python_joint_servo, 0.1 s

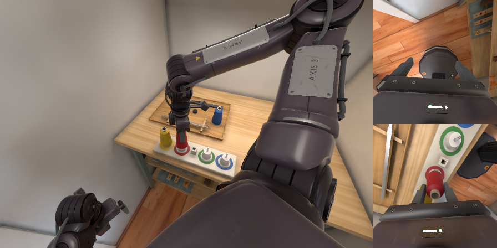R joints -27 129 24 124 -63 24 90, 398 -296 938, -1 1 -100, -84 54 1, 45. L joints -9 -5 -17 119 -20 -113 35, 365 84 771, 0 0 -100, 0 -100 0, 110. Torso joints 662. Base. Head -43 45. Camera 114 -57 1375, 51 -48 -71, -68 -73 0
right.servo_j([-0.464, 2.252, 0.417, 2.162, -1.094, 0.414, 1.569])
right.gripper.move(0.045)
left.servo_j([-0.156, -0.092, -0.305, 2.073, -0.351, -1.973, 0.615])
left.gripper.move(0.110)
torso.move(0.662)
base.move(0.000, 0.000, 0.000)
head.move(-0.751, 0.787)

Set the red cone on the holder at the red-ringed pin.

right.servo_j([-0.508, 2.248, 0.407, 2.162, -1.060, 0.367, 1.573])
right.gripper.move(0.035)
left.servo_j([-0.157, -0.092, -0.305, 2.074, -0.351, -1.972, 0.614])
head.move(-0.749, 0.785)
